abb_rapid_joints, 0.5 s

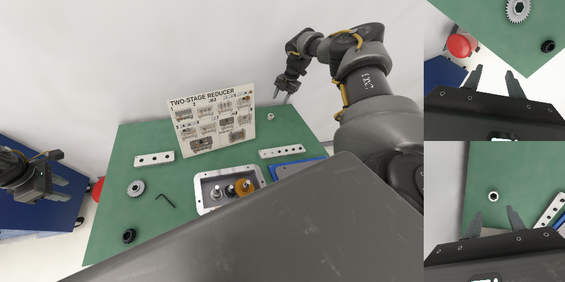R joints 100 47 -133 46 -67 29 -15, 562 -620 152, 0 1 -100, -96 -29 0, 51. L joints 109 57 -119 121 -74 3 75, 430 379 182, 0 0 -100, -98 -22 0, 51. Torso joints 802. Base. Camera 117 -27 666, 52 -22 -82, -38 -92 0
T_ROB_R: MoveAbsJ [99.8,47.3,-132.8,46.5,-67.1,29.2,-14.5], vmax, fine, tool0;
T_ROB_R: g_MoveTo 51.3;
T_ROB_L: MoveAbsJ [109.5,56.5,-118.7,121.4,-73.9,2.7,75.2], vmax, fine, tool0;
T_ROB_L: g_MoveTo 50.6;
Set_torso [801.8];
Set_base [0.0,0.0,0.0];

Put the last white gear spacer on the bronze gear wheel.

T_ROB_R: MoveAbsJ [93.1,46.9,-126.4,42.5,-66.8,26.0,-16.8], vmax, fine, tool0;
T_ROB_R: g_MoveTo 51.8;
T_ROB_L: MoveAbsJ [109.2,56.5,-118.8,121.3,-73.7,2.4,75.1], vmax, fine, tool0;
Set_torso [803.9];
